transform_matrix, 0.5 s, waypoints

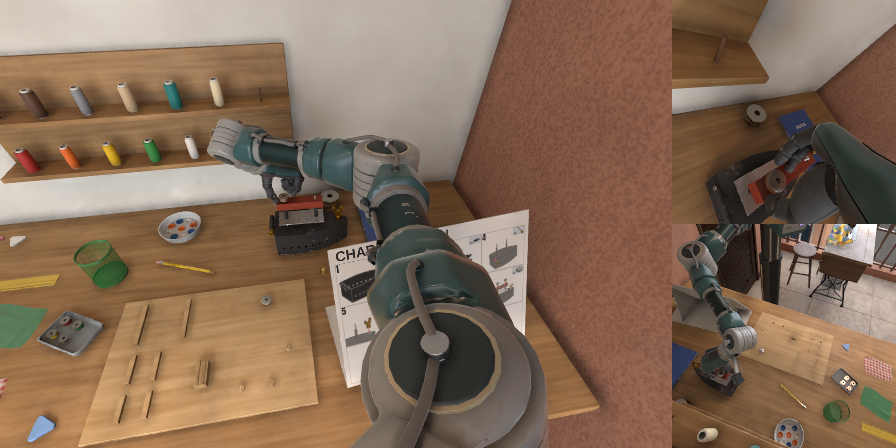R 530 -554 181, -2 0 -100, -32 -95 1, 34, tips 14 22 124, 24 71 126, 6 71 125, -10 40 59, -22 41 53. Base. Head -60 45. Camera 95 -77 704, 36 -61 -71, -86 -51 0
matrix: 0.948 -0.317 -0.015 0.530 -0.317 -0.948 -0.002 -0.554 -0.014 0.007 -1.000 0.181; gripper: 0.034; thumb: 0.014 0.022 0.124; index: 0.024 0.071 0.126; middle: 0.006 0.071 0.125; ring: -0.010 0.040 0.059; little: -0.022 0.041 0.053
base: 0.000 0.000 0.000
head: -1.039 0.779

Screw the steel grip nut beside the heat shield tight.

matrix: 0.984 0.180 -0.016 0.529 0.180 -0.984 -0.009 -0.555 -0.017 0.006 -1.000 0.180; gripper: 0.035; thumb: 0.015 0.021 0.124; index: 0.024 0.072 0.126; ring: -0.010 0.040 0.064; little: -0.022 0.040 0.058
base: 0.000 0.000 0.001
